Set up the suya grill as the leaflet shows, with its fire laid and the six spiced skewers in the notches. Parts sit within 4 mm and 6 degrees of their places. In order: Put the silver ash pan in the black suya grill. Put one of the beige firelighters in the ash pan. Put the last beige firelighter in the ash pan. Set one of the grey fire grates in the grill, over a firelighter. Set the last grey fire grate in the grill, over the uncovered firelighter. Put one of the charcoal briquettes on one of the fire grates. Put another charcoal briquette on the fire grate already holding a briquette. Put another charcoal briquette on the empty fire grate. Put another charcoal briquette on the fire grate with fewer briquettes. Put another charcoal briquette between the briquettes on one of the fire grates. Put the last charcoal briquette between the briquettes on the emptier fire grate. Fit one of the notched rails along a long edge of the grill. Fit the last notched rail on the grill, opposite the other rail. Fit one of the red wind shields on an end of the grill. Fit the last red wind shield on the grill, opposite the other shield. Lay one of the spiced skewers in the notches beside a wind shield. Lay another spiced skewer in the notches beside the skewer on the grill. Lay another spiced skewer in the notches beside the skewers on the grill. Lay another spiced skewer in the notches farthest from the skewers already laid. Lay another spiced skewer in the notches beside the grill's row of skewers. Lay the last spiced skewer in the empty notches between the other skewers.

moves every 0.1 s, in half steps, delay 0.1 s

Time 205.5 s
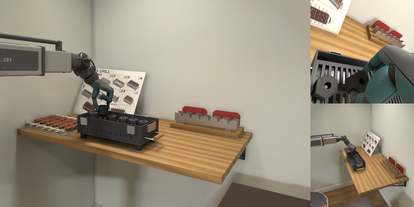C512 R442574571500600500584500554016t515519622i515569623m507532570r492529565l483531557e412522529

R498520501
R498528501500502503500
R500532500
R500530500
R500522500
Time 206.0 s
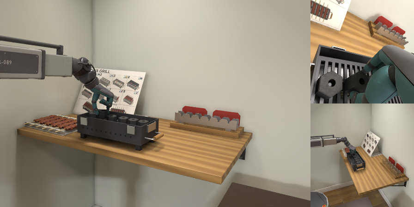C512 R442580570498600500585502553016t515519622i515569623m507532570r492529565l483531557e413526530

R500518500
R500516500
hold
hold
hold
